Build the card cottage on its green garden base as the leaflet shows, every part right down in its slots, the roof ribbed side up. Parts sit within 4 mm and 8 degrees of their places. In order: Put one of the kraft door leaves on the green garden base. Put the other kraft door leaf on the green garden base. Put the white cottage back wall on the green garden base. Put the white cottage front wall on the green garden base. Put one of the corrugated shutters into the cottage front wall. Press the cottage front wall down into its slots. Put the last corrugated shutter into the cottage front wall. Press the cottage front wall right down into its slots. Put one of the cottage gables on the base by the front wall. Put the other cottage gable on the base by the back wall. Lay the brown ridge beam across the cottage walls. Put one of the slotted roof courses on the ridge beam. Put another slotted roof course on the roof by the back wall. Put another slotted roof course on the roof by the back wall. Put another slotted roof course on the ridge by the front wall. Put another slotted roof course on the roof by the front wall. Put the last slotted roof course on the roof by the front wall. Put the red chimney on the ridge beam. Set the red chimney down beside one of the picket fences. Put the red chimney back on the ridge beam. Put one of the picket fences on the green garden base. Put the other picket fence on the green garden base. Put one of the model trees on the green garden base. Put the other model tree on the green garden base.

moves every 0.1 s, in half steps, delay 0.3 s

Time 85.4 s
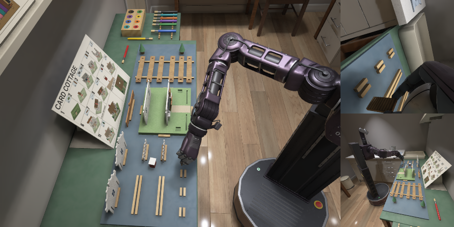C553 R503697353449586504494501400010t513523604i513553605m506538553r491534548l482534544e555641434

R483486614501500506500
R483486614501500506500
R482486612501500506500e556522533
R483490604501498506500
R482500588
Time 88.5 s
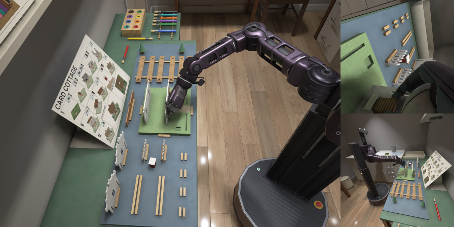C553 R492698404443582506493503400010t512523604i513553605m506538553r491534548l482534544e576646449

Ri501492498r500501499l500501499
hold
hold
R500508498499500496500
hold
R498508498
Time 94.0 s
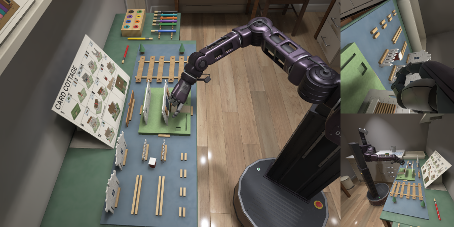C553 R497694407449586508476495403000t528566579i525592602m504533554r492532550l481531546e582642452

R515508516483538495500e499440492
R518508513483538493500e506468497
R516506511481538493500
R516506511481538495500
R515506516481538495500
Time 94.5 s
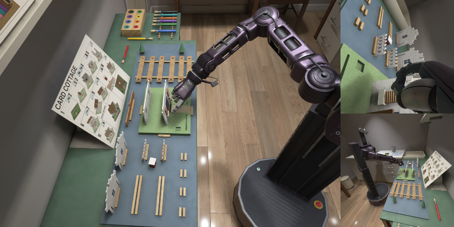C553 R501696411456589510447483417000t528566579i525592602m504533554r492532550l481531546e585631452

R515508516483538495500
R514508514483538493500
R516508513483538493500
R516506513483538495500
R517506515483538495500
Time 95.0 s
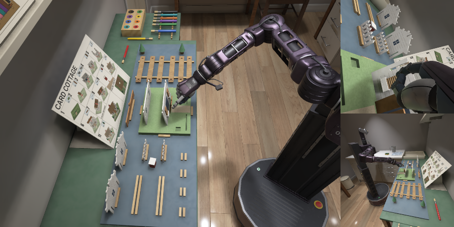C553 R505698416464593508421474444000t528566579i525592602m504533554r492532550l481531546e597648456

R515508516483538495500
R515508516483538493500e516522497
R515508516483538493500e510502500
R515508516485536494500e507488503
R510514512487532494500e498488502
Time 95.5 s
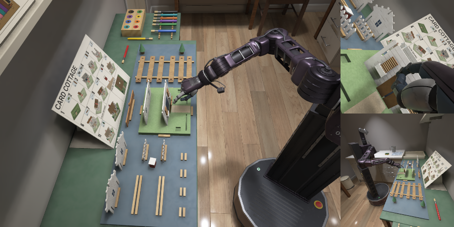C553 R509700420471596504407473476000t528566579i525592602m504533554r492532550l481531546e603659455

R503516508489526496500e494488503
hold
R500504500498506500500
hold
hold
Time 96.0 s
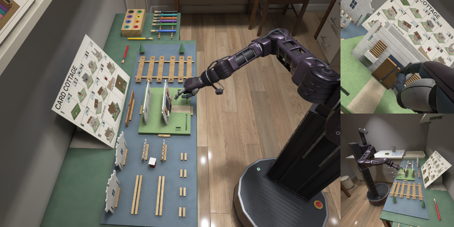C553 R511703423476597499403476505000t528566579i525592602m504533554r492532550l481531546e603657455

hold
R492502499
R486504498e478486500
R484504499e478480502
R485502496e480480501
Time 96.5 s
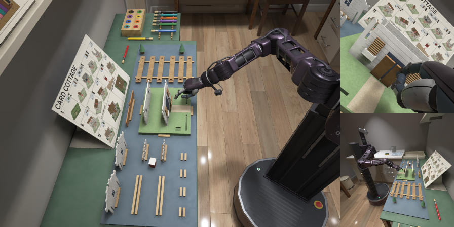C553 R511703423476597499403476506000t528566579i525592602m504533554r492532550l481531546e604657455

R488500498e482488499
R488498498e488494500
Re492498499
hold
hold
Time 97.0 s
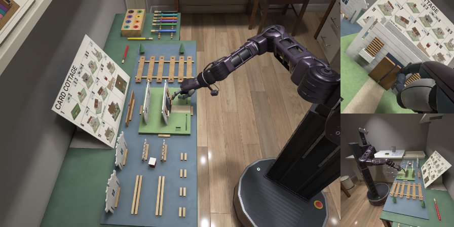C553 R507704424476597499403476506000t528566579i525592602m504533554r492532550l481531546e599653455

hold
R517496495
R532494495
R530494495
R514496498
